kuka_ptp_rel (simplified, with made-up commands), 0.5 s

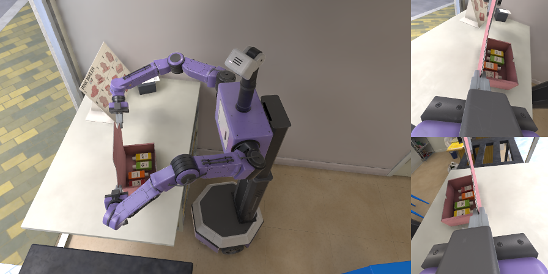R joints 90 45 74 63 3 -79 -70, 623 -187 179, 4 86 -50, 100 -5 -1, 2. L joints 114 7 -10 60 -145 99 23, 628 177 177, 2 -87 -50, -100 -3 1, 2. Torso joints 831. Base. Camera 409 857 1394, -14 -60 -79, -98 17 5

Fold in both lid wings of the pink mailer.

R: PTP_REL {A1 9.74, A2 14.78, A3 -9.55, A4 30.58, A5 -20.83, A6 40.42, A7 8.55}
R: GRIP(3.5)
L: PTP_REL {A1 14.01, A2 0.25, A3 0.87, A4 30.78, A5 29.24, A6 -22.30, A7 -4.58}
L: GRIP(3.6)
SET_torso({t1 -2.6})
